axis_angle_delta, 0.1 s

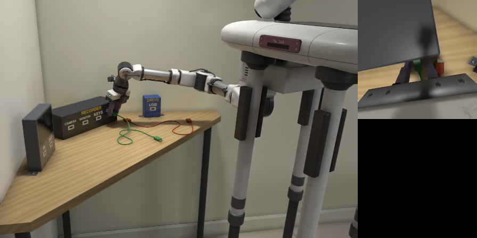R 815 334 57, 32 15 -94, 42 -91 -1, 35. Base. Camera -597 885 559, 79 -52 -33, -53 -84 4

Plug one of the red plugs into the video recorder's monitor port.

position: -0.2 -0.1 0.2
base: 0.0 0.0 0.0
